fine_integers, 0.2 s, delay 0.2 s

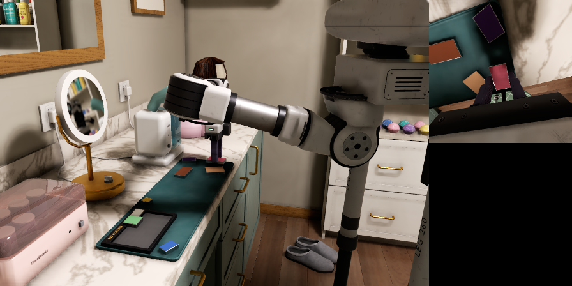R 485 -388 37, 0 0 -100, -39 -92 0, 35. Camera 612 737 444, -10 -95 -30, -99 10 1
48477,-38832,3693,30766,-6299,-76,3450

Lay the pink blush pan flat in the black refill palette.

51487,-32239,5956,31295,-2549,-61,3152
